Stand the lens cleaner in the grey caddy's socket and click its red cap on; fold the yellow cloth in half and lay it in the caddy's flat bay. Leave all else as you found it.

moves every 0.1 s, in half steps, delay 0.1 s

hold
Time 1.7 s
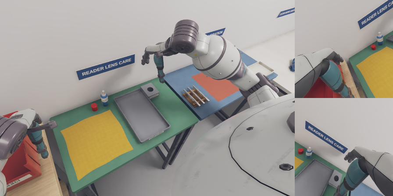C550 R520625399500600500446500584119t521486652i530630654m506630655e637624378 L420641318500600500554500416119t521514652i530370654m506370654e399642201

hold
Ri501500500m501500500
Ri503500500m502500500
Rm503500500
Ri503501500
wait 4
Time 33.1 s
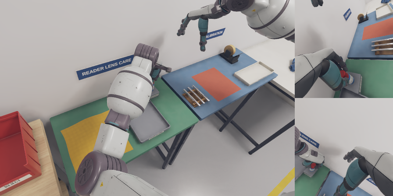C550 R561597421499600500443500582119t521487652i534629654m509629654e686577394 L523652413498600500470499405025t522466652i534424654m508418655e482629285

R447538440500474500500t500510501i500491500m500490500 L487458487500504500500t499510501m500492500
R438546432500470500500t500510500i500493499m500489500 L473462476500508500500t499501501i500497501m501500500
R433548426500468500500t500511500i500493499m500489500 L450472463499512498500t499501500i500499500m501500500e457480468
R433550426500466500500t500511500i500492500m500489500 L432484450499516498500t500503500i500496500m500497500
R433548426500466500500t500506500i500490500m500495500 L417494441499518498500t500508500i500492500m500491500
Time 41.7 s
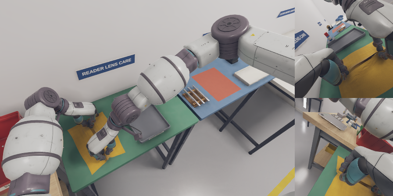C550 R473675318499600499414499449002t521542653i533566655m509563655e582571386 L449675354501600501418501443000t521447650i533439654m508436651e456621236

Rt502524491i497488495m499490494
Lm500504499
Lt503485494
hold
Lm500505498
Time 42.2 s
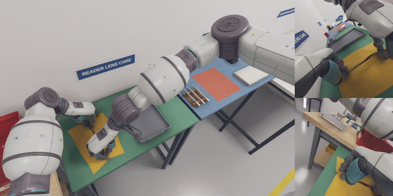C550 R473675318499600499414499449000t522545653i534564654m509563654e582571386 L449675354501600501418501443000t521447651i535441654m508436652e456621236

R500500500 L500498500
R500492500 L500492500
R500484500 L499484498
R498472501 L500474497
R500466500 L502466499
R500462500 L502462499
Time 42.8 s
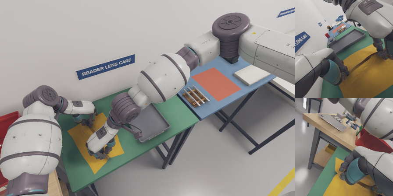C550 R472672318499600499414499449000t522545653i534564654m509563654e582569387 L448672353501600501418501443000t521447651i535441654m508437652e455620235

R500464500 L502464499
R498470501 L500470497i496506496
R500478500 L499478498
R500490500 L500490500
Lt503488496i498507497m500503498
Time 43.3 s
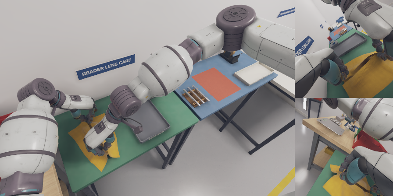C550 R472663318499600499414499449000t522545653i534564654m509563654e583563388 L449663353501600501418501443000t521446650i533439654m508436652e454617235

Lt502496499i499504499m500499500
Lt501503501i501500500m500496502
Lt500507501i501498500m500495502
L499502498t500513502i502490502m500490503
L500504497t500523502i502478502m500480502
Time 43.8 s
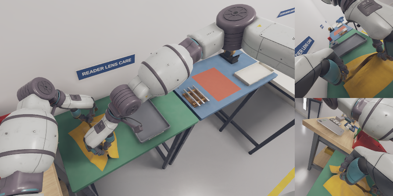C550 R472663318499600499414499449000t522545653i534564654m509563654e583563388 L449663353501600501418501443000t521448651i534437654m508433653e454617235

L503506495t500527501i501475501m500475500
L505508493t500522500i500478499
L504510492t500512500i498485499m500489500
L504510492i498492499m500496500
L505508493i498497499
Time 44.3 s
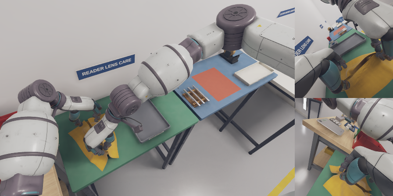C550 R472663318499600499414499449000t522545653i534564654m509563654e583563388 L450664352501600501418501443051t521479653i535407655m509406654e454618233

L505508493
L504508492t501500500
L504508492
L504508492
L504510492
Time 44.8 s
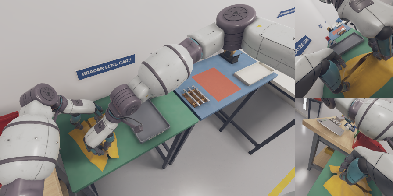C550 R472663318499600499414499449000t522545653i534564654m509563654e583563388 L451667350501600501418501443055t521480653i533405654m509404655e454618231

L504510492
L503508495
L503506495
L502506496
hold
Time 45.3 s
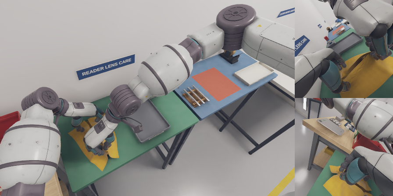C550 R472663318499600499414499449000t522545653i534564654m509563654e583563388 L452669348501600501418501443055t521480653i533405654m509404655e455619229

hold
hold
L503510500
L504520502498500501500
L503528500
L501528502
